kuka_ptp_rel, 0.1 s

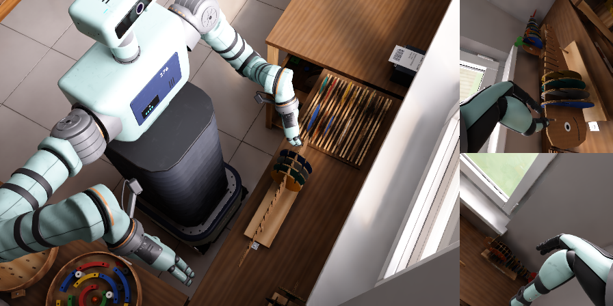R joints 119 100 -76 111 -112 102 -172, 430 -333 1279, 0 0 -100, 100 0 0, 81, tips 13 -10 103, 18 89 104, 3 90 105. L joints 19 20 -10 131 65 -116 16, 429 171 936, 26 20 -95, -66 76 -2, 4, tips 13 -27 104, 13 -52 106, 6 -37 62. Torso joints 270. Base. Camera 649 -350 2091, -28 30 -91, 81 58 -7

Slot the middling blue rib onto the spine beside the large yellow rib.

L: PTP_REL {A1 -0.83, A2 -0.26, A3 0.51, A4 0.45, A5 -1.88, A6 -1.18, A7 2.95}
L: GRIP(4.6)
